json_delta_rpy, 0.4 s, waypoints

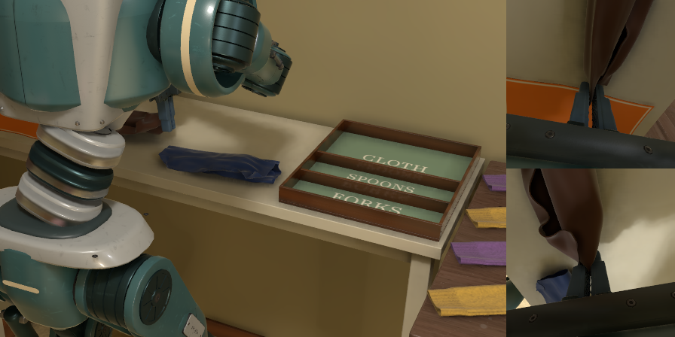R 432 73 39, 1 -10 -100, 100 -3 2, 4. L 438 308 37, 1 9 -100, -100 4 -1, 6. Base. Camera -886 -650 719, 82 33 -46, 38 -93 1

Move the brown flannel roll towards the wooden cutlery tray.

{"right": {"position": {"x": 63.8, "y": -84.9, "z": 11.0}, "rotation": {"roll": -0.5, "pitch": -13.3, "yaw": -1.4}}, "left": {"position": {"x": 72.1, "y": -84.7, "z": 10.5}, "rotation": {"roll": -0.6, "pitch": -12.7, "yaw": -1.5}, "grip": 0.05}, "base": {"forward": 0.0, "left": 0.1, "turn_left": 0.0}}
